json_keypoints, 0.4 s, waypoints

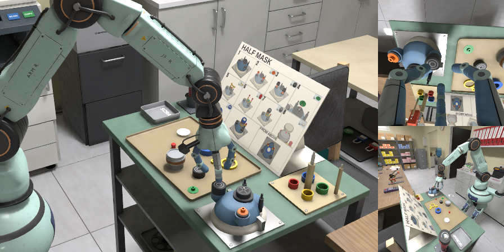R 451 -232 122, 15 -7 -99, 45 89 1, 49, tips 0 -32 147, 28 17 146, -28 16 146. Base. Camera -190 -1086 896, 46 72 -52, 85 -52 3
{"arm": {"points": [432.9, -224.0, 240.6, 435.1, -262.5, 121.9, 465.9, -201.1, 122.5], "thumb": [0.0, -32.5, 146.5], "index": [28.2, 16.5, 146.3], "middle": [-27.7, 16.0, 146.4]}, "base": [0.0, 0.0, 0.000]}

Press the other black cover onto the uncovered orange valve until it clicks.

{"arm": {"points": [460.4, -109.0, 198.5, 478.1, -147.7, 81.2, 487.2, -79.9, 80.1], "thumb": [0.0, -31.6, 145.8], "index": [28.2, 16.4, 146.0], "middle": [-27.2, 16.3, 146.3]}}
